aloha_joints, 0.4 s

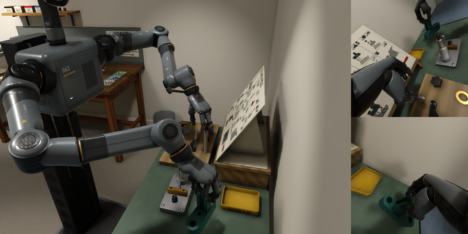R joints 52 50 -57 90 35 -65 63, 705 -199 171, 4 -1 -100, 99 -14 4, 27, tips 17 23 123, 25 67 124, 6 66 125, -13 42 56. L joints 66 77 -83 122 52 -40 48, 566 157 177, 1 1 -100, -87 49 0, 47, tips 16 -15 124, 26 -79 125, 6 -79 124, -13 -40 67. Torso joints 708. Base. Camera 866 -736 742, -36 80 -48, 92 39 -4
[1.152, 1.348, -1.457, 2.125, 0.902, -0.694, 0.837, 0.49, 0.016, -0.015, 0.124, 0.026, -0.079, 0.125, 0.006, -0.079, 0.124, -0.013, -0.040, 0.067, 0.905, 0.868, -0.998, 1.578, 0.612, -1.143, 1.108, 0.28, 0.017, 0.023, 0.123, 0.025, 0.067, 0.124, 0.006, 0.066, 0.125, -0.013, 0.042, 0.056, 0.708, 0.000, 0.000, 0.000]

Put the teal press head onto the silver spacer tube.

[1.151, 1.350, -1.456, 2.128, 0.899, -0.694, 0.839, 0.49, 0.016, -0.015, 0.124, 0.026, -0.079, 0.125, 0.006, -0.078, 0.124, -0.013, -0.040, 0.067, 0.889, 0.966, -0.969, 1.676, 0.781, -0.994, 0.799, 0.13, 0.020, 0.052, 0.114, 0.024, 0.052, 0.120, 0.006, 0.049, 0.118, -0.013, 0.042, 0.056, 0.708, 0.000, 0.000, 0.000]
